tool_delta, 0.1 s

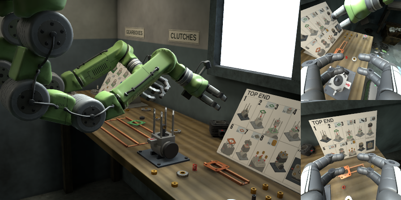R 241 278 1135, 78 58 22, 26 0 -96, 27, tips 19 -22 130, 18 22 130, -18 22 131, -18 -22 130. L 44 277 1229, 62 59 -51, -63 0 -77, 30, tips 19 23 131, 18 -23 131, -18 -23 130, -18 23 130. Base. Camera 548, 0 23 97, 100 -1 0

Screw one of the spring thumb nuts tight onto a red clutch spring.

R500499500500500500501t500500500i500500500m500500499r500500500 L499499499500500500499t500500500i500500500m500500500r500500500 B496488497
